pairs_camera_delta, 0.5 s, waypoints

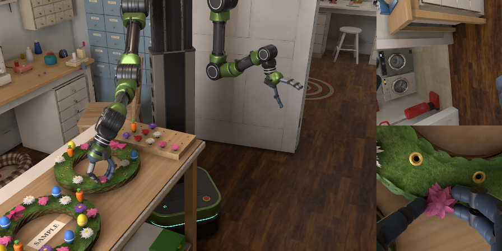R -329 200 1474, 0 88 47, 75 -31 59, 28, tips 0 -23 145, 12 22 146, -12 22 146. L 490 -142 1851, 60 76 -24, -41 55 73, 126, tips 0 75 145, 12 -74 147, -12 -74 147. Base. Camera 1795, 0 -88 -47

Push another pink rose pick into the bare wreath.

R: position x=+0 y=-18 z=-10 rotation rx=+0.1 ry=+0.2 rz=-0.4 grip=+7 thumb thumb_x=+0 thumb_y=-4 thumb_z=+0 index index_x=+0 index_y=+4 index_z=+1 middle middle_x=+0 middle_y=+4 middle_z=+0 | L: position x=+0 y=+0 z=-1 | base forward=+0 left=+0 turn_left=+0.0
